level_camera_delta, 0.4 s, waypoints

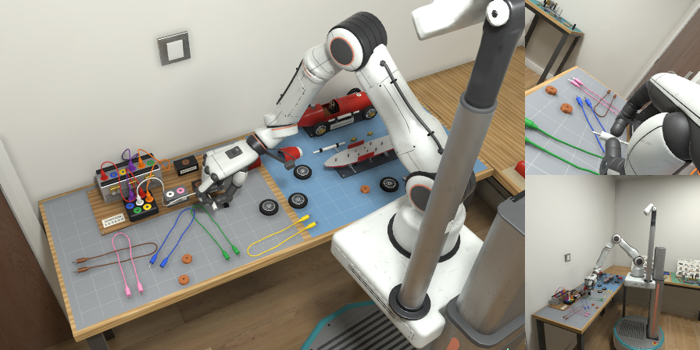R -144 1196 1022, -34 91 -23, -81 -41 -41, 0, tips 25 60 154, 25 86 156, 9 64 89, -14 60 80, -31 60 72. Base. Camera 1269, -1 73 69, 100 1 0

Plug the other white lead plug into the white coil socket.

R473467516537525529501t501508496i501492497m500500500r500500500l501500500 B500500500
